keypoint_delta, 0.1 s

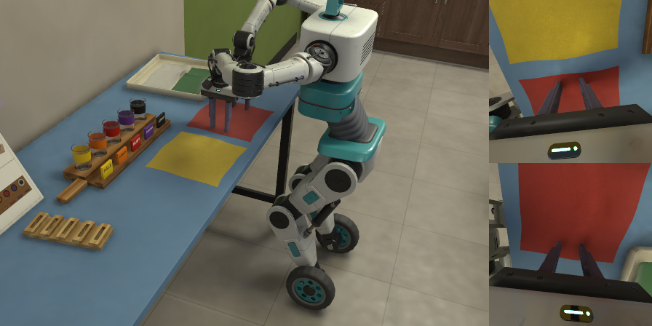R 27 947 1842, 0 100 0, -93 0 38, 44. L -45 946 1666, 0 100 0, -92 0 38, 44. Base. Camera 961, 2 55 83, 100 -4 0

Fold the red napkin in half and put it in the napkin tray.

R500503500 L500501500 B500500500
